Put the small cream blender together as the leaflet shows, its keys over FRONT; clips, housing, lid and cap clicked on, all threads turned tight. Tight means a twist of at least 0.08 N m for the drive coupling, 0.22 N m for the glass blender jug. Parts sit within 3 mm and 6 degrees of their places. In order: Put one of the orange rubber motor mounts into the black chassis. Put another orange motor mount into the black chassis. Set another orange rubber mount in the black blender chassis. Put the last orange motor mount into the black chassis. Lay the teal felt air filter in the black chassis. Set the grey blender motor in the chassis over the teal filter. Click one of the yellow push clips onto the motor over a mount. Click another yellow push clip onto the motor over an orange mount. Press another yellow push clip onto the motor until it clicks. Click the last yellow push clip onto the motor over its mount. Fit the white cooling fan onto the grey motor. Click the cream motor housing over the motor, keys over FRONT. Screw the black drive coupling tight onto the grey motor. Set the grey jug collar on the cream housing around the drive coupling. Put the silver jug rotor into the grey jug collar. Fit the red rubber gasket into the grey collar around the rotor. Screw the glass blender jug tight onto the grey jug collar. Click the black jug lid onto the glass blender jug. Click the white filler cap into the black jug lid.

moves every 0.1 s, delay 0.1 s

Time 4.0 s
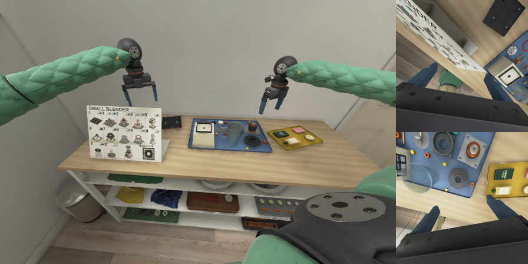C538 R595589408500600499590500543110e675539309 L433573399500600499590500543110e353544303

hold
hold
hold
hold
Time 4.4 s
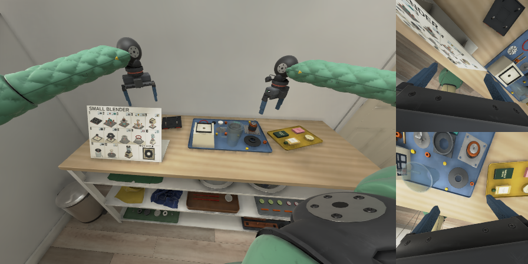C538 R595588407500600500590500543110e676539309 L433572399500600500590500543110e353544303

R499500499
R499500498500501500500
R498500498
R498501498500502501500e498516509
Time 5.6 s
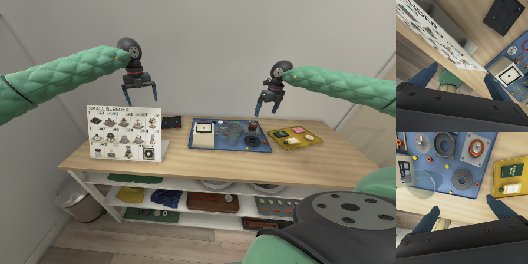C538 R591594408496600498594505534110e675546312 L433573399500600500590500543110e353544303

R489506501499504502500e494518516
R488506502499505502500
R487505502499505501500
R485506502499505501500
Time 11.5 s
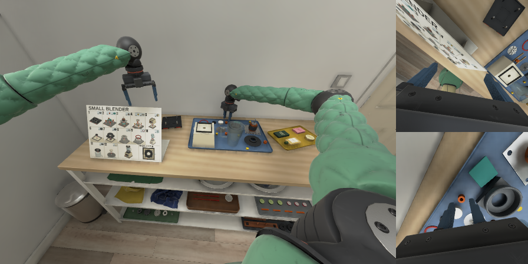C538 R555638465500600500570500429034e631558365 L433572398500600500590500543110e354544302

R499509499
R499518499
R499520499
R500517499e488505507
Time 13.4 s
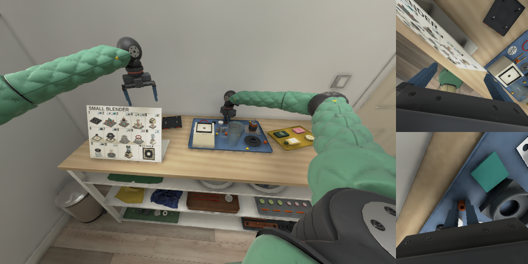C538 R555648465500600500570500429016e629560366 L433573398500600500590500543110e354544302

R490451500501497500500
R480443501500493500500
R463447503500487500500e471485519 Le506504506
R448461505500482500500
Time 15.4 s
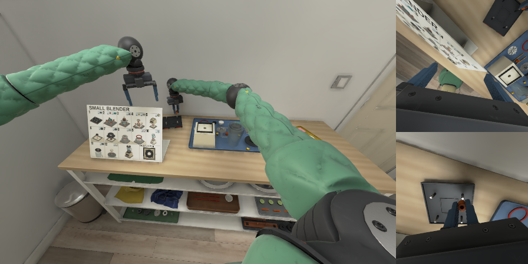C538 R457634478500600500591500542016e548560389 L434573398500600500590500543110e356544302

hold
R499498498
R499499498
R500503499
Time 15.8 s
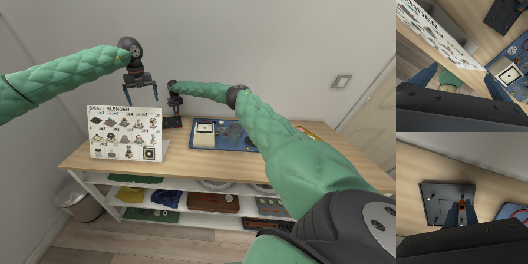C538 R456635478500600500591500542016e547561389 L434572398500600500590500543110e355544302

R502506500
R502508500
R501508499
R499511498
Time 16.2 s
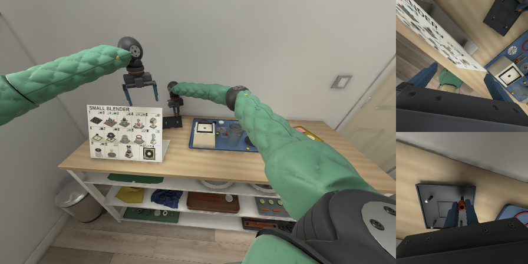C538 R457638479500600500591500542016e547563389 L434573398500600500590500543110e355544302

R499515498
R500515498
R500512498
R500505498500500500497
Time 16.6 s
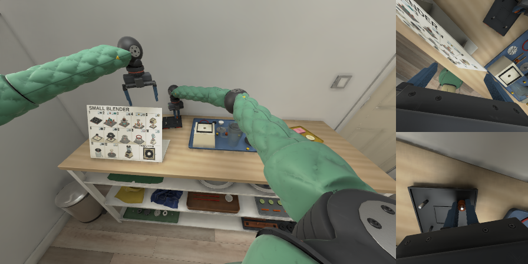C538 R457645479500600500591500542017e546566388 L434573398500600500590500543110e355544302

hold
hold
hold
hold
hold
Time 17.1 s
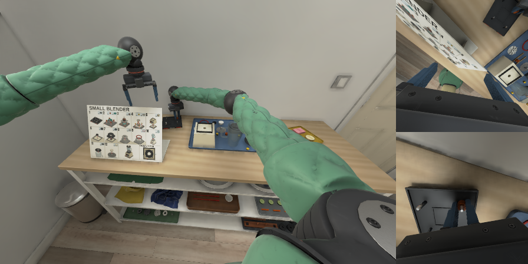C538 R457645479500600500591500542018e546567389 L434573398500600500590500543110e355544303

R500502498500500500510
R500502498500500500508
hold
hold
R499495498
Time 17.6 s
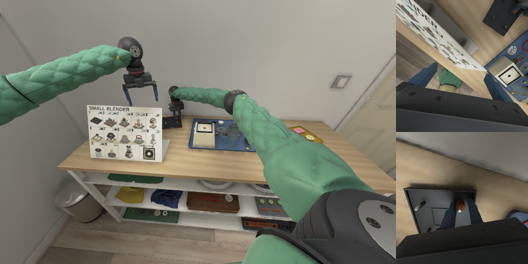C538 R457645479499600499591501542026e545567389 L434573398500600500590500543110e355544303

R499483498
R502464496501502500500
R509445493501504500500
R521441488500507500508e516474502
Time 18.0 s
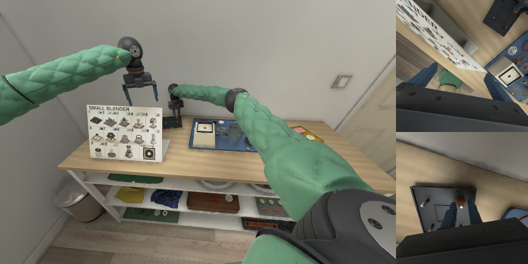C538 R457639478500600500591500541026e548563388 L434573398500600500590500543110e356544302

R533446483500512500500
R546460478500518500500
R554477474499521500500
R558488472499522500500
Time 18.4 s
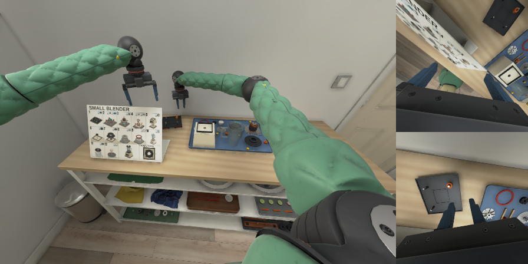C538 R470618472500600501597500525034e568551389 L434572398500600500590500543110e355544303

R559494472499522500500
R559495471499523499500
R560495470499523499500
R560495470499523500500e551499480
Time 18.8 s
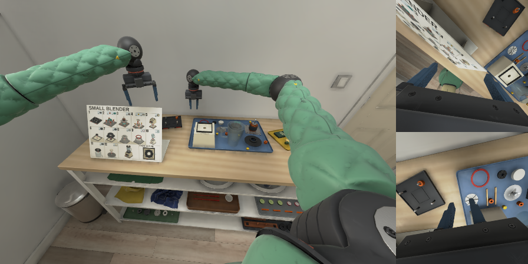C538 R495615461500600501600500493034e596549382 L434572398500600500590500543110e355544302

R560496471499523500500
R560496471499523500500
R561496471500523500500
R561496470500523500500
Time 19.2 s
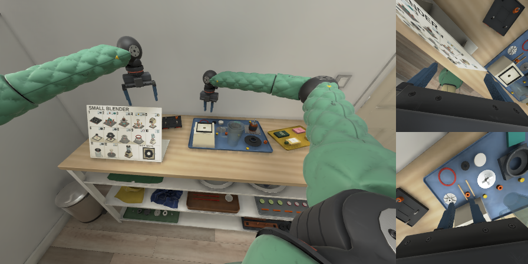C538 R520613450500600500592500461034e621548371 L434572398500600500590500543110e354544302

R561495470499523500500
R560495470499523500500e541503467
R559495471499523499500
R558495471499522499500
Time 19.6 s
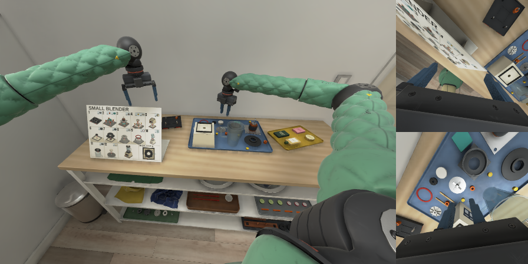C538 R546612438500600500573501432034e643550355 L433572398500600500590500543110e354544302

R559495471500522500500
R559495472500522500500
R561495471500523500500
R559496471499523500500
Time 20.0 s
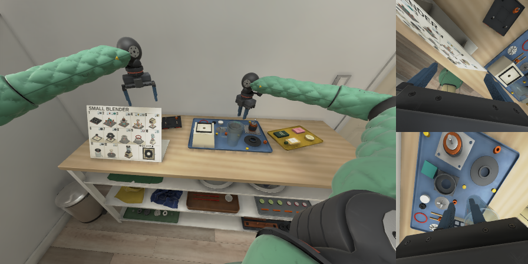C538 R571610426500600500547500412034e661553336 L433572398500600500590500543110e354544303

R558499471499522500500
R555509473500521499500
R552524475500520499500
R540539480500516500500
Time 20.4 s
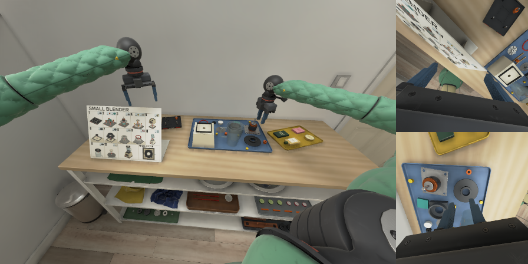C538 R596611415500600500516500401034e674557315 L433572399500600500590500543110e353545303

R526551487500510500500e505505486
R512550493500505500500e499505500
R504540497
R500524498
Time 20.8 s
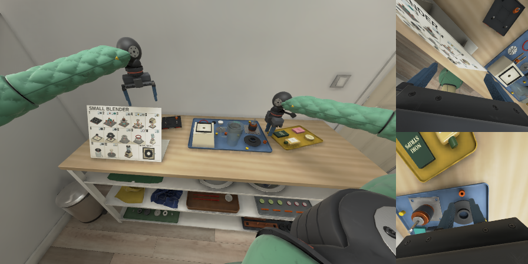C538 R608631410500600500499500400034e678559305 L432572399500600500590500543110e353545304

R499510498
hold
hold
R500498498
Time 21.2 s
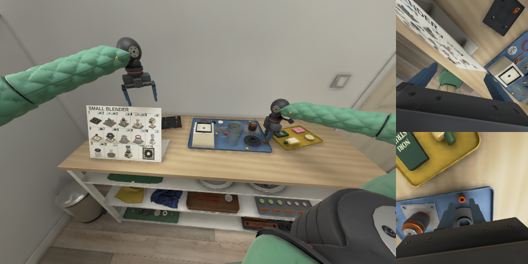C538 R609638409500600500499500400034e678559305 L433572399500600500590500543110e353544303

R500504499
R499514499
R498520498
R499520498
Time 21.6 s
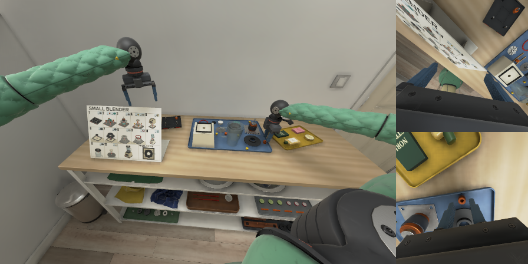C538 R609641410500600500499500400034e678559306 L433572399500600500590500543110e353544303

R499514499
hold
R500499498
R500498498500500499481
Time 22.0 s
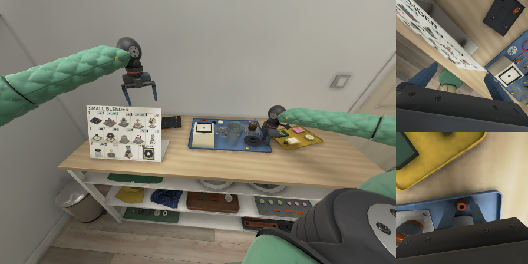C538 R608648409500600500499500400034e677559307 L433572399500600500590500543110e353544303

hold
R500498499500500500500
hold
hold
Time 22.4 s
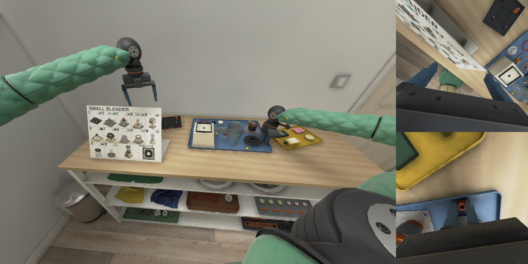C538 R608648409500600500499500400018e677559308 L433572399500600500590500543110e353544303

hold
R499484499
R498469499
R496452500500499500500
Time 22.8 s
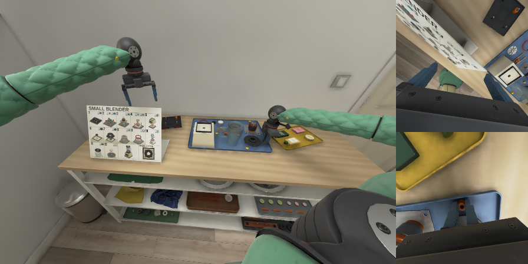C538 R608646409500600500499500400016e677559307 L433572399500600500590500543110e353544303

R491441501500497500500
R483436505500494500500
R473438509500491500500
R462449514500488500500
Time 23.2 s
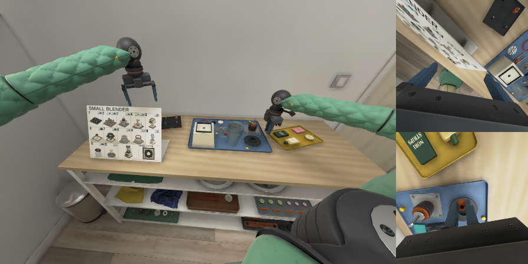C538 R605623411500600500504500400016e678558307 L432572399500600500590500543110e353544303

R452460518500485500500
R444472521500482500500
R439483522500480500500e466488557 Le506502505
R437494522500479500500e461485557
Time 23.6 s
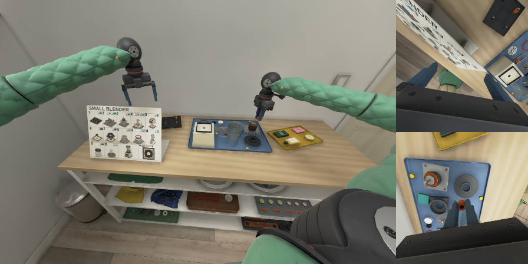C538 R586606418500600500525500403016e670556323 L433573399500600500590500543110e353545303

R437499522500479500500e459487556 Le505499504
R437505522500479500500
R437506522501479500500
R439507522501480500500
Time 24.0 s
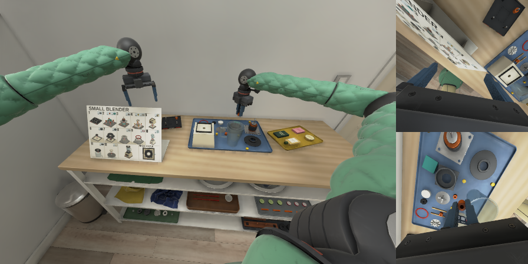C538 R559606428500600499553499415016e654551344 L433573399500600500590500543110e353544303

R438506523500480500500
R438506522500480500500e445496545
R436506522501479501500e442497543
R437506523501479501500e440500540
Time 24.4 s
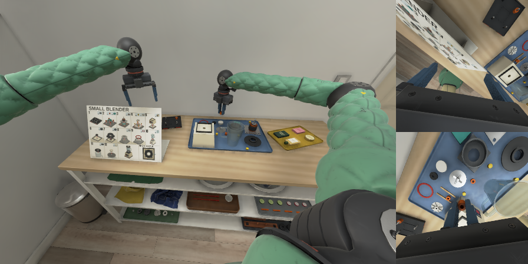C538 R533610438501600499576499435016e635549362 L433573398500600500590500543110e354544302

R439506522501480500500e438503537
R439506522501480500500e436505534
R439506522500479500500e433504531
R439506523500479500500
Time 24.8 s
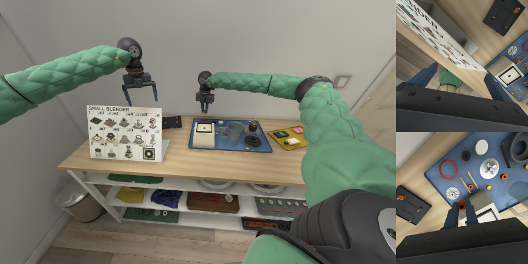C538 R507613448500600500592499461016e612548376 L433573398500600500590500543110e354544302

R438506522501480500500
R437506522501480501500
R438506523501479501500
R439505523501479500500
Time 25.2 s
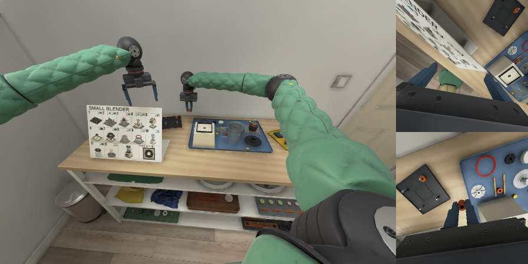C538 R481617458500600499600500491016e585550385 L434572398500600500590500543110e355543302

R438506522501479500500
R437506523501480500500
R440508523501480500500
R447516519501482500500
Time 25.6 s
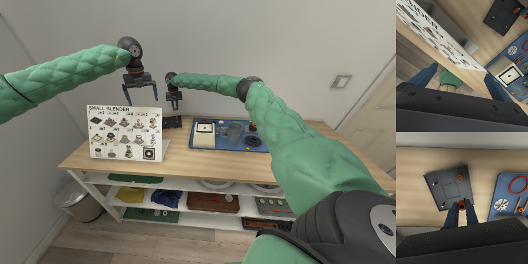C538 R454620468500600499598500521016e554553389 L434572398500600500590500543110e355543302

R456526515501485500500
R475530509501491500500
R492528502
R503516500
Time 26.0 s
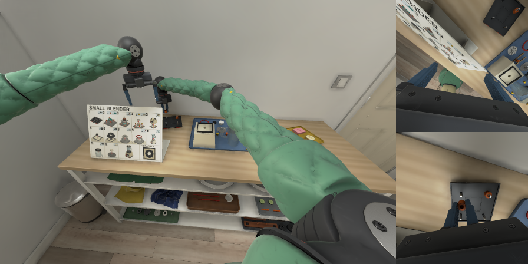C538 R436630475501600499591500542016e528560386 L435572398500600500590500543110e356543302

R503505499
hold
R500498498
R500499498
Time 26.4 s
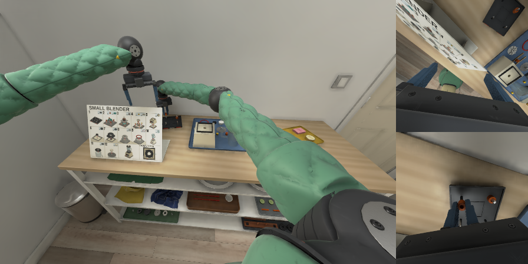C538 R436635475501600500591500542016e527563386 L434572398500600500590500543110e355543302

R499502497
R499506497500499501500
R500507497
R501508498
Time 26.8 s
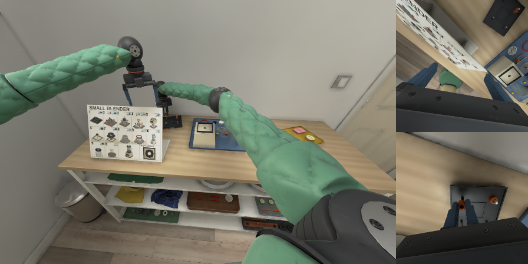C538 R436637475500600500591500542016e528564386 L434572398500600500590500543110e356543302

R500512498
R500518498
R500518498
R500510498
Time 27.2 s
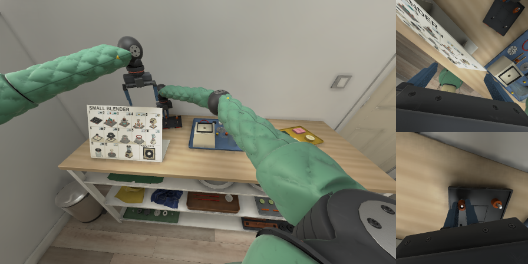C538 R436643475500600500590500543017e526567386 L434572398500600500590500543110e355543303

R501503498
R501500498501500500497
hold
hold
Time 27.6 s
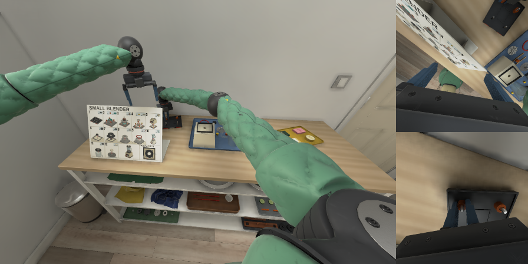C538 R436645475500600500590500543017e526568386 L434572398500600500590500543110e356543303

hold
hold
R501500498500500500510
R501500498500500500508
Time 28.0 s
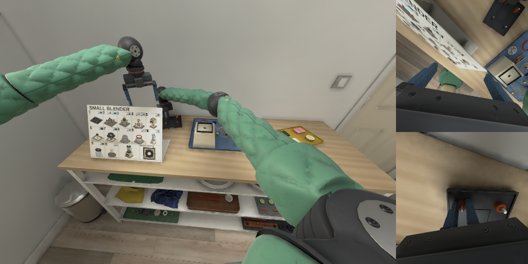C538 R436645475500600500590500543018e526568386 L434572398500600500590500543110e356543303

hold
hold
R500491497
R500479497
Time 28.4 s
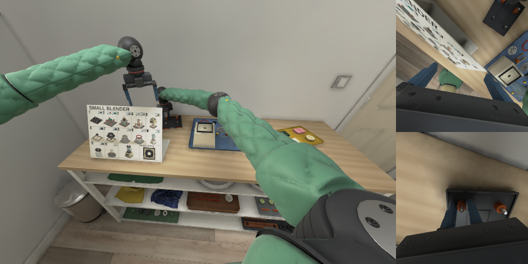C538 R436646475500600500590500543026e526568385 L434572398500600500590500543110e356543302

R504463497500501500500
R510449495499502499500
R523446490499504499508e514475504
R538453484498506499500e536478505
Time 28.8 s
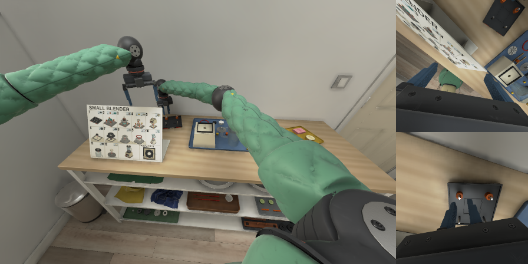C538 R439630474501600499591500541026e531562387 L435572398500600500590500543110e356543302

R552469479497508499500
R559486476496509499500
R562497475495509499500
R562502474495509499500
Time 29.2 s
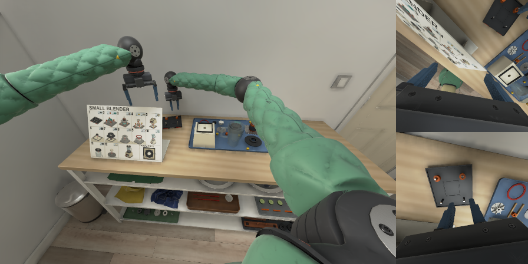C538 R460619465502600496595500530034e557552389 L434572398500600500590500543110e355543303

R561503474496510499500
R561503474496510499500
R562503473495510499500e549505489
R562503473495510499500e547504487
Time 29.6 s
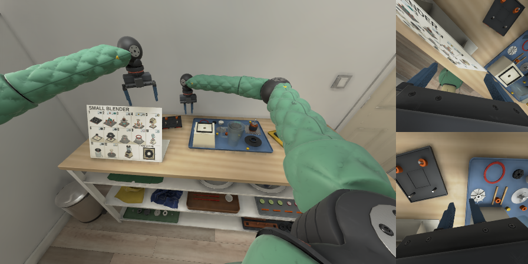C538 R486621455501600490599500517034e585553385 L434572398500600500590500543110e355543302

R562503474495510499500e547505484
R562504474495510500500e548508481
R562503474496510500500e547506479
R562503474496510500500
